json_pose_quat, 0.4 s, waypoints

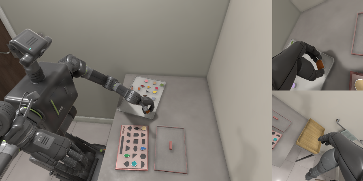R 313 -340 498, 0 0 -100, 100 0 0, 96, tips 15 -12 123, 21 106 124, 4 106 125, -13 107 122, -28 104 102. L 481 227 66, 0 0 -100, -69 -73 0, 26, tips 14 -24 125, 24 -65 126, 6 -65 125, -10 -40 58, -21 -40 52. Base. Camera 590 -538 1019, -17 70 -70, 98 19 -4
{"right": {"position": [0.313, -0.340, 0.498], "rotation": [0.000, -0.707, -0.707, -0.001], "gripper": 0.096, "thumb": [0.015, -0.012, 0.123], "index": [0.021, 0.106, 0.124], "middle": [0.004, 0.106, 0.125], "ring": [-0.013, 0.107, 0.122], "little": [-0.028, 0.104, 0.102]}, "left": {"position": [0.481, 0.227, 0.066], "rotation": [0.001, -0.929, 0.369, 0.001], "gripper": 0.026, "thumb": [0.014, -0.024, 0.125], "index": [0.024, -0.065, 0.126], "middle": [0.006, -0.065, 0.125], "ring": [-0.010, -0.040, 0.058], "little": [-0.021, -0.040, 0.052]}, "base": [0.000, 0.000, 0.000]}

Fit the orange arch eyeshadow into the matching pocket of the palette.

{"left": {"position": [0.459, 0.152, 0.065], "rotation": [0.003, -0.864, 0.503, 0.001], "gripper": 0.011, "thumb": [0.015, -0.035, 0.123], "index": [0.023, -0.060, 0.125], "middle": [0.006, -0.061, 0.123], "ring": [-0.010, -0.041, 0.058], "little": [-0.021, -0.041, 0.052]}}
